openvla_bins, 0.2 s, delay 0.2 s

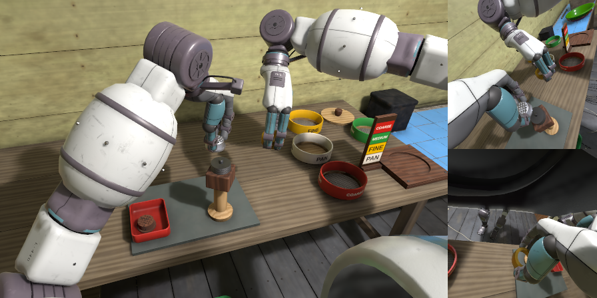R 130 -33 782, -2 81 58, -19 57 -80, 49, tips 20 22 153, 30 91 155, 6 92 154. L -17 -25 699, -2 82 58, -33 54 -77, 29, tips 22 -33 153, 31 -82 155, 6 -83 154. Base. Camera 622, 1 -82 -58

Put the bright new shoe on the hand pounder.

128 128 128 128 128 128 73 128 128 128 128 128 128 128 128 128 129 131 129 128 128 128 31 128 128 128 128 128 128 128 128 128 128 128 128
